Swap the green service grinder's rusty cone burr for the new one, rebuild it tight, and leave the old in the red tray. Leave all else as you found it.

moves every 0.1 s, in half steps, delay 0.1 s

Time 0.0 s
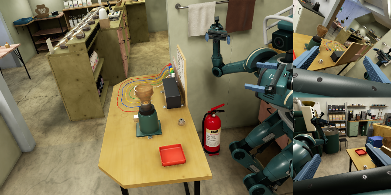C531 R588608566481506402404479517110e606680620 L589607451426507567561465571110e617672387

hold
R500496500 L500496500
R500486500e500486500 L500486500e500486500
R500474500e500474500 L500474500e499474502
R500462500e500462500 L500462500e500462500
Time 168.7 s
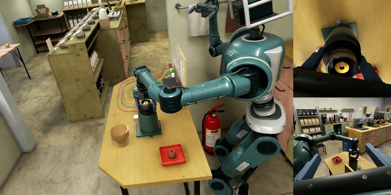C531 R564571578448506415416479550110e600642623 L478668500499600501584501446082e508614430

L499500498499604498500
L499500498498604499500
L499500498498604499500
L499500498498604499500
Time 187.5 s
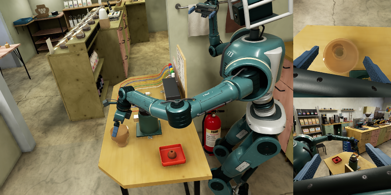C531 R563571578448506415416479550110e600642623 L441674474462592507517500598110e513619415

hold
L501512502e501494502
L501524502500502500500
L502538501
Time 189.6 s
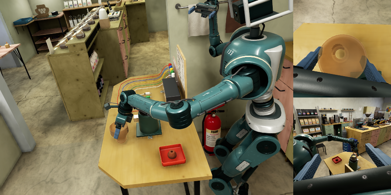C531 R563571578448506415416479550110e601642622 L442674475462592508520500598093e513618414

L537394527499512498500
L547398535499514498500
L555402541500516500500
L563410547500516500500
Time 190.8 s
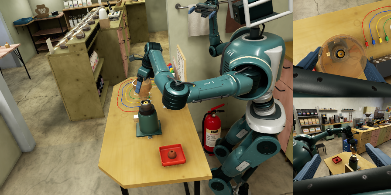C531 R564571578448506415416479550110e600642622 L477635500465592517544500590093e511603419

hold
hold
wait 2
L498502501
L498506501
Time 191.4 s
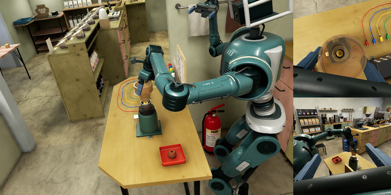C531 R563571578448506415416479550110e600642622 L477638501465592517545500589093e511604419

L500508500
L500508500
L500508500
L500510500
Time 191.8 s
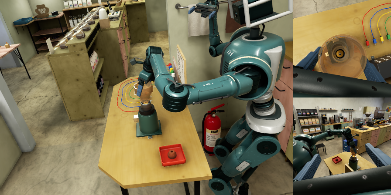C531 R563571578448506415416479550110e600642622 L477639501465592517545500589093e511605419

L500510500
L500510500
L500510500
L500510500
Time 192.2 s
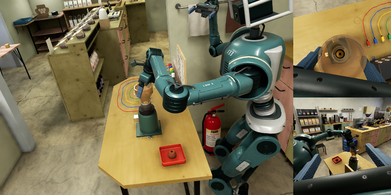C531 R564571578448506415416479550110e600642622 L477642501465592517545500589093e511606419

L500510500
L500510500
L500500500
hold
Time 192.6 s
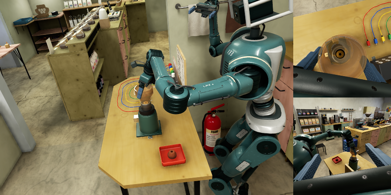C531 R564571578448506415416479550110e600642622 L477642501465592518545500589093e511606419

hold
hold
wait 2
L500500500500500500517
hold
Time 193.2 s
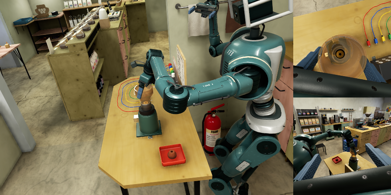C531 R563571578448506415416479550110e600642622 L477642501465592517545500589094e511606419

hold
hold
L500498500
L500484500
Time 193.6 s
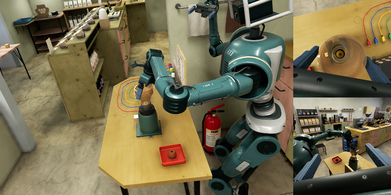C531 R563571578448506415416479550110e600642622 L477642501465592517545500589110e511606419

L500466500
L502446499
L505432495499500498500
L524434475499500496500
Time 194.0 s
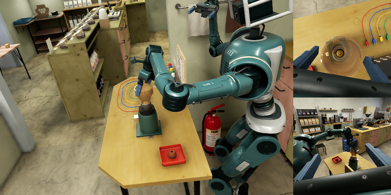C531 R563571578448506415416479550110e600642622 L477635501465592517545500589110e511603419

L544448455498500494500
L558468439496500493500
L563486433496500493500
L552496446
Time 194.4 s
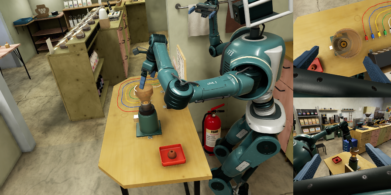C531 R564571578448506415416479550110e600642622 L486624492468594516545500589110e514599414

L536502463499500496500
L518502481
hold
hold
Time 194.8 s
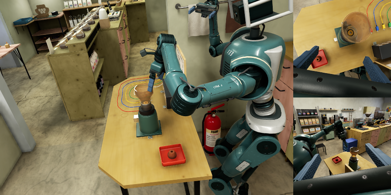C531 R564571578448506415416479550110e600642622 L494624483471594515545500589110e519600406

L500502500
hold
hold
hold
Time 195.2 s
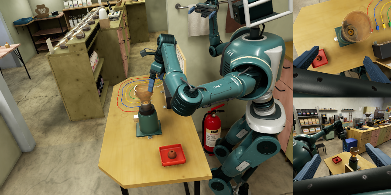C531 R563571578448506415416479550110e600642622 L494624483471594515545500589110e519600406

hold
hold
hold
hold
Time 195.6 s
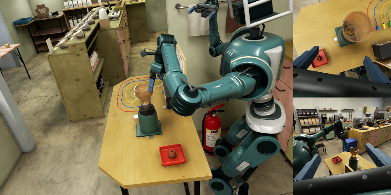C531 R563571578448506415416479550110e600642622 L494624483471594515545500589110e519600406

done
